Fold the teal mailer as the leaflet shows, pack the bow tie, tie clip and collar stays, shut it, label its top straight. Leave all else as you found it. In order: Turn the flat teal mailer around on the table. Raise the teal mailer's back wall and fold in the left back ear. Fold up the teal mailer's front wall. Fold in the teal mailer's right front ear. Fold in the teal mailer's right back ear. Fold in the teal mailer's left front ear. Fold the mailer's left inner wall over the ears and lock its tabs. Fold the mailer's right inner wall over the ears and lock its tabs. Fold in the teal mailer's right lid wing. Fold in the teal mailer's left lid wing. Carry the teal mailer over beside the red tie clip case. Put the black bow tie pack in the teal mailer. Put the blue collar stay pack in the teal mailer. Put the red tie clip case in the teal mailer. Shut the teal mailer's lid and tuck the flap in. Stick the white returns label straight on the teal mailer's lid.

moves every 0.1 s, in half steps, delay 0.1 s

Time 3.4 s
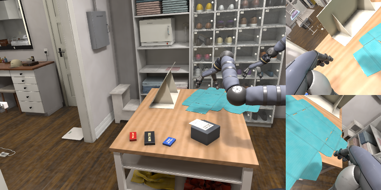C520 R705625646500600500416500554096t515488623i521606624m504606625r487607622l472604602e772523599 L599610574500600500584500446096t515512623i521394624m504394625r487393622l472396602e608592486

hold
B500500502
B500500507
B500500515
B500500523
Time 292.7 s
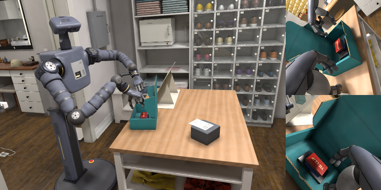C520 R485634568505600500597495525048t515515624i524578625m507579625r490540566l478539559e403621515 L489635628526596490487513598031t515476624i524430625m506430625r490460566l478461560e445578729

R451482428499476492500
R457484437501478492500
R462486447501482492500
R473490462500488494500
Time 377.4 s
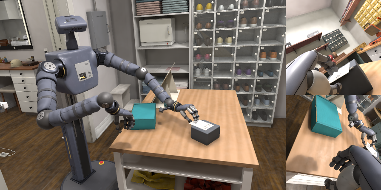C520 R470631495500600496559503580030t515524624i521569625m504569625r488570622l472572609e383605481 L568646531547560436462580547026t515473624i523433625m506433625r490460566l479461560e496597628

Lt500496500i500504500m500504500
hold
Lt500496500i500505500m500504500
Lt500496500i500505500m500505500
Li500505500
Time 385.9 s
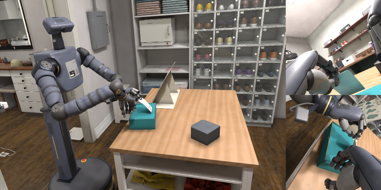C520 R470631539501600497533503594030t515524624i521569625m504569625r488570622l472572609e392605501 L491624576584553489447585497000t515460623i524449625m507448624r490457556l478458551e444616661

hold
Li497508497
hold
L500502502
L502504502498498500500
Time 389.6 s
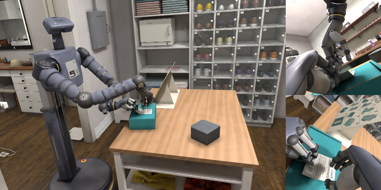C520 R499635571501600497533503594030t515524624i521569625m504569625r488570622l472572609e419600529 L483641577585552490447585496000t515460623i523450625m507448624r490457556l478458551e437623660

R505534508
R498532500
R498522498
R498518500
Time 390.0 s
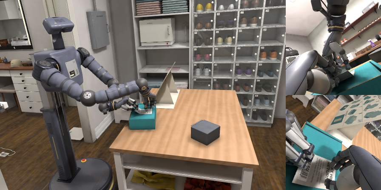C520 R502641574502600497533503594030t515524624i521569625m504569625r488570622l472572609e421601533 L483641577585552490447585496000t515460623i523450625m507448624r490457556l478458551e437623660

R500516500
R498516500
R498518498i500502501
Ri501503501
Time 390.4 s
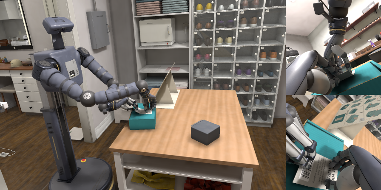C520 R502643575502600497533502594029t515524624i521567625m504569625r488570622l472572609e421602534 L483641577585552489447585496000t515460623i523450625m507448624r490457556l478458551e437623660

hold
Ri501504501
Ri501505501 L502500500
Rm500501501 Lt502494498i499505497m499504498
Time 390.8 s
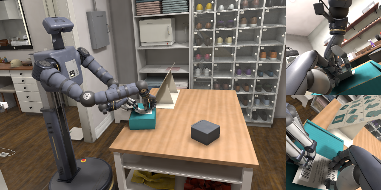C520 R502644575503600498533501594028t515524624i521567625m504569625r488570622l472572609e421602534 L483641577585552489447585496000t515460623i523450625m507448624r490457556l478458551e437623660

Ri500506501 Lt501498499i500502499m500501499
Lt500501500i500499500m500499500
Rm500501501 Lt500502500i500498500m500498500
R498516498i500506502 Lt500504500i500497500m500497500
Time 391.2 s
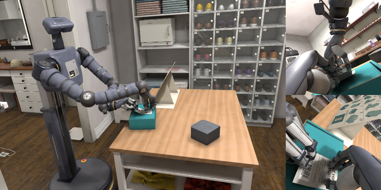C520 R502644575503600498533501594029t515525624i521567625m504569625r488570622l472572609e421602534 L483641577585552489447585496000t515461623i523449625m507447624r490457556l478458551e437623660

Ri500507502 Lt500505500i500495500m500495500
Lt500515501i500487501m500487501r500502504l500501504
Lt500518501i500487500m500487501r500501504l500501503
Ri501508502 Lt500517500i500488500m500490501r500502507l501502506
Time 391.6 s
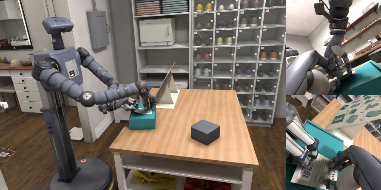C520 R502643575503600498533501594029t515525624i521567625m504569625r488570622l472572609e421602534 L483641577585552489447585496010t515467623i523443625m507441624r490457556l478459552e437623660

Lt501513500r500500504l501500503
Lt501513500r500500504l500500503
Ri500509501 Lm499499500r500500502l500500502
Rm500501500 Lt501513501r500500502
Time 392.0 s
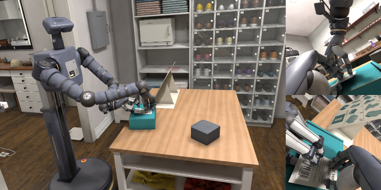C520 R502643575503600498533501594029t515525624i521567626m504569626r488570622l472572609e421602534 L484640577585552490448585496030t515476623i523431625m507432625r490459563l478460557e437623661

Ri500510501 L498504498
Lr500500501l501500501
L498504498r500501501
L498502500t500512502
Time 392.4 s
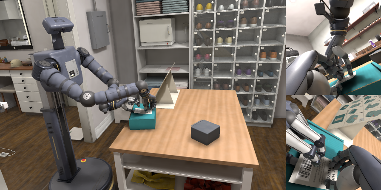C520 R502644575503600498533501595029t515525624i521568625m504570625r488570622l472572609e421602534 L484640577585552490447585496032t515478623i523431625m506431625r490459565l478460558e437623661

Ri500510502 L496502500r500501501l500501501
L496502500500500502500
Ri500511502 L492502501t500509501e502498498
Ri500511501 L488502501t500507501
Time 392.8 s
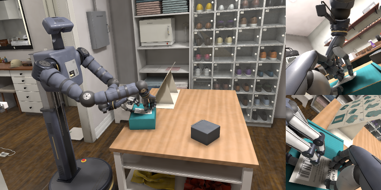C520 R502643574503600498533501594030t515525624i521568625m504570625r488570622l472572609e421602534 L483639577585552489447585496035t515481625i523431625m506431625r490460566l478461560e437623661

L486502503
Rm500499500 L484500503t499505500e486514505
L481498509t499503500e479520510
L479496514t499502500e485516517
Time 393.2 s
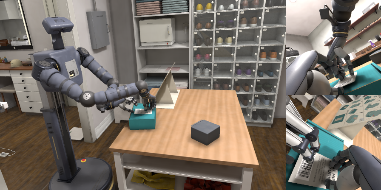C520 R502644574503600498533501595030t515525624i521570625m504570625r488570622l472572609e421602534 L479639577584552489447585496037t516483625i523431625m506431625r490460566l478461560e436624661

L488492529t498501500
Ri501509502 L499488544t498500500
L517484562t500494499
Ri501508502 L530484575t501492499e518482574
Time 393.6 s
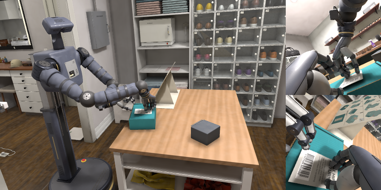C520 R502643574503600498533501595031t515525624i521570625m504570625r488570622l472572609e421602534 L476637583584553489447585496038t514484625i523431625m506431625r490460566l478461560e435626668

L546482582e522472582
R500518500496500502500 L556482586e517466588
L559484589e509464589
R498518500i500508501 L556486586e504462585
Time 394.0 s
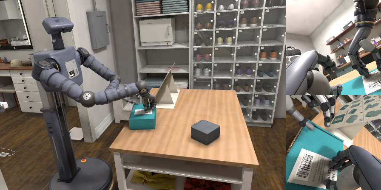C520 R502643574503600498533501594030t515525624i521570626m504569625r488570622l472572609e421602534 L485633601584553489447584496031t515477624i523431625m506431625r490460566l478461560e439620685

L548490578e500464574
L539490565e497468562
L527494546
L516496529
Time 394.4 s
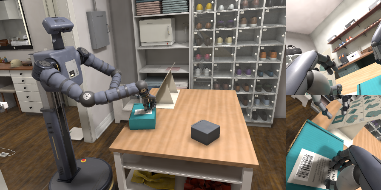C520 R502643575503600498533501594030t515525624i521570625m504569625r488570622l472572609e421602534 L495630617584553489447584496031t515476624i523431625m506431625r490460566l478461560e439612702

Ri500508501 L507500513
hold
hold
Ri501507501
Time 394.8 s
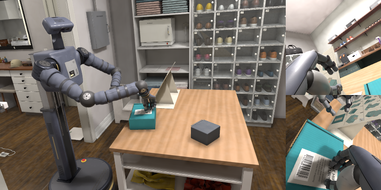C520 R502643575503600498533501594030t515525624i521570625m504569625r488570622l472572609e421602534 L497629621584553489447585496031t515476624i523431625m506431625r490460566l478461560e438611705

L504502500
L506504500
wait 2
Ri500506502
hold
R498516500
R498508498
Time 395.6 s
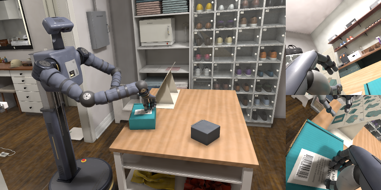C520 R502643575503600498533501594030t515525624i521570626m504569625r488570622l472572609e421602534 L497629621584553489447585496031t515476624i523431625m506431625r490460566l478461560e438611705

R498500498
R496488500
R490480503
R470482504i500497499
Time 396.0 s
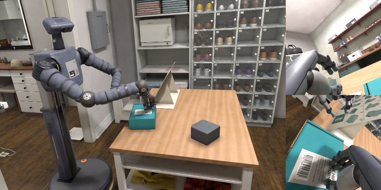C520 R502642574502600497533503594033t515525624i521575627m504569625r488570622l472572609e420602533 L497630621584553489447584496031t515476624i523431625m506431625r490460566l478461560e438611705

R448496504i500494499
R440502503i500494499
R442504504i500497499
R456508505e470518472
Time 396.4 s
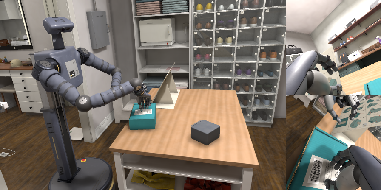C520 R492640575502600496533503594030t515525624i521570626m504569625r488570622l472572609e414607527 L497629621584553489447584496031t515476624i523431625m506431625r490460566l478461560e438611705

R470512504
R486516501
R496520500
R500518500
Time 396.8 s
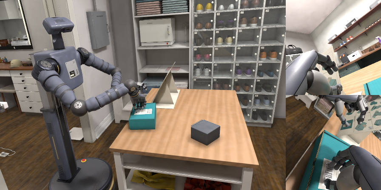C520 R485643576502600496533503594030t515525624i521569625m504569625r488570622l472572609e409610523 L497629621584553489447584496031t515476624i523431625m506431625r490460566l478461560e438611705

R500516500
hold
hold
Ri500502501m500502500
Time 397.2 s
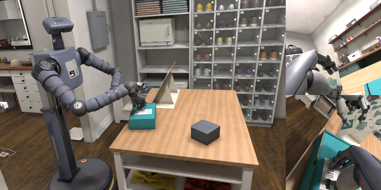C520 R485644576503600497533502594029t515525624i521568625m504568625r488570622l472572609e409611523 L497629621584553489447585496031t515476624i523431625m506431625r490460566l478461560e438611705

hold
Rt500496500i500507501m500507501r500504500l500504500
R500506498t500487500i500518501m500512501r500511500l500511500
R500496498t500487500i500522501m500515501r500511500l501510500
R502480500i500522500m500517500r500509500
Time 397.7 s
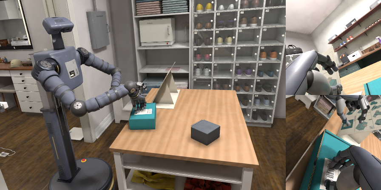C520 R485644576502600497533502594036t515521625i521571625m504573625r488574622l472576609e409611523 L497629621584553489447585496031t515476624i523431625m506431625r490460566l478461560e438611705

R502466496i500510499m500508499l500504500
R502460478i500497500m500500499
R501464456i500493500m500496500r500501500
R501470434i500493500l500501500
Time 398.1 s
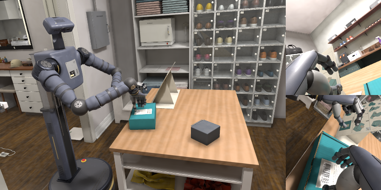C520 R486638574502600496533503594063t515511624i521590625m504587625r488583622l473585609e410609522 L497629621584553489447584496031t515476624i523431625m506431625r490460566l478461560e439611705

R504474420m500498500
R505476414m500499500
R505476414
R505474414
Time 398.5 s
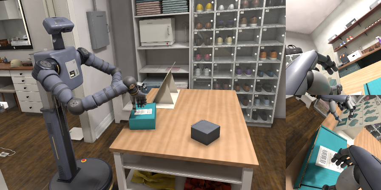C520 R486632558502600496533503594058t515511624i521583625m504583625r488583622l473586609e408604515 L497629621584553489447584496031t515476624i523431625m506431625r490460566l478461560e438611705

R504476416
R504478424
R503480436
R501486456
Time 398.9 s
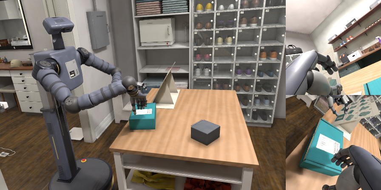C520 R487627540502600496533503594058t515511624i521583625m504583625r488583622l473586609e407599509 L497629621584553489447584496031t515476624i523431625m506431625r490460566l478461560e438611705

R502492472
R501498488
hold
hold
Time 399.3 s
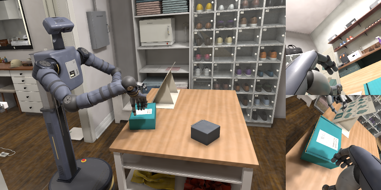C520 R487625533502600496533503594058t515511624i521583625m504583625r488583622l473586609e407597508 L497629621584553489447584496031t515476624i523431625m506431625r490460566l478461560e438611705

hold
hold
hold
hold
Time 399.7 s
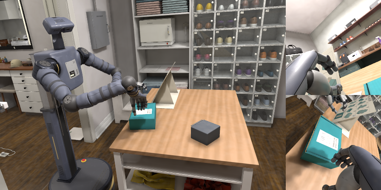C520 R487625533502600496533503594058t515511624i521583625m504583625r488583622l473586609e407597508 L497629621584553489447584496031t515476624i523431625m506431625r490460566l478461560e438611705

hold
hold
hold
hold
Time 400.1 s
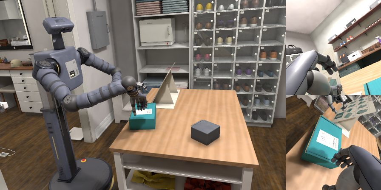C520 R487625533502600496533503594058t515511624i521583625m504583625r488583622l473586609e407597508 L497629621584553489447584496031t515476624i523431625m506431625r490460566l478461560e438611705

done
